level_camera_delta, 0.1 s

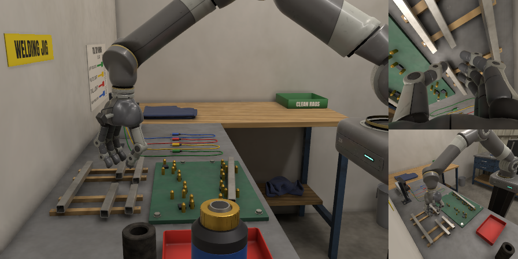R -200 324 940, -6 100 5, -89 -8 46, 24, tips 0 -25 175, 30 23 178, 0 22 178, -30 23 177. Base. Camera 417, 0 25 97, 100 0 0

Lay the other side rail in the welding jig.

R461501499501482503499t500500500i500500500m500500500r500500500 B500500500
